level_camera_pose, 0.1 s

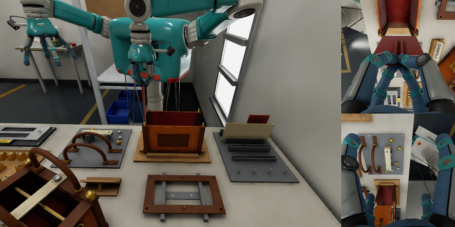R -420 145 586, 0 100 0, 71 0 71, 126, tips 0 -73 123, 72 0 123, 0 72 123, -72 0 123. L -85 199 509, 0 100 0, 71 0 -70, 2, tips 0 8 122, 9 0 122, 0 -7 123, -8 0 122. Base. Camera 1306, 1 53 85, 100 -3 0
R395536396500600500571500571126t500500500i500500500m500500500r500500500 L479550377500600500571500430002t500500500i500500500m500500500r500500500 B500500500

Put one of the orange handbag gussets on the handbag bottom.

L479552377500600502571502430000t500483489i475500482m500528479r524500482
